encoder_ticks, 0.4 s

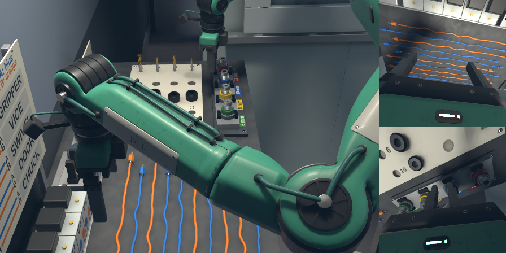R joints 20 68 -53 111 58 -71 55, 418 -407 968, 0 0 -100, -25 -97 0, 21. L joints 49 41 -49 92 61 -101 37, 619 296 1117, 0 0 -100, 0 -100 0, 110. Torso joints 901. Base. Camera 456 890 1676, 2 -81 -59, -100 -1 -2
2277,2822,1445,3306,2703,1246,2670,21,2609,2519,1487,3097,2737,903,2471,110,901,0,0,2048

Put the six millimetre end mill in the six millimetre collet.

2300,2831,1469,3154,2786,1285,2504,21,2609,2519,1487,3097,2737,903,2471,110,901,0,0,2048
